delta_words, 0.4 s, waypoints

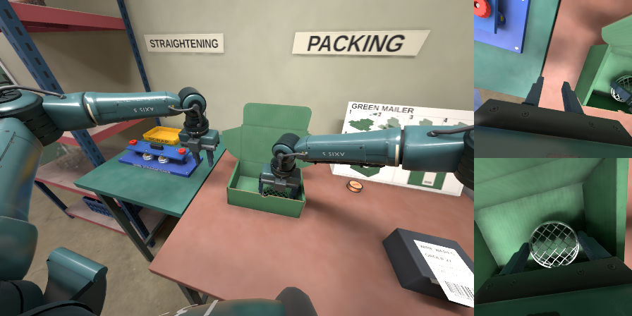R 136 423 374, 3 99 15, 97 0 -23, 94. L -111 328 432, 2 100 10, 97 0 -24, 36. Base. Camera 454, 0 59 81, 100 0 0

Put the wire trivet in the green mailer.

R down 14 tipaway 0 close 2 L right 0 B500500500
